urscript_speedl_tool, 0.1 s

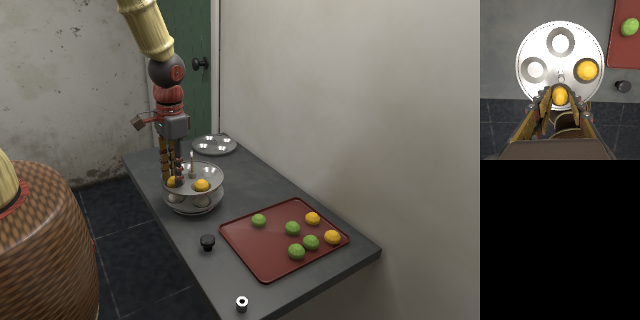R -159 451 718, 0 100 -1, 60 0 -80, 35. Base. Camera 1323, 2 49 87, 100 -4 0

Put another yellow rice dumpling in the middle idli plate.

speedl(in_tool([0.000, 0.000, 0.000, 0.00, 0.00, 0.00]), a=5)
rq_move(168)
set_base([0.000, 0.000, 0.00])
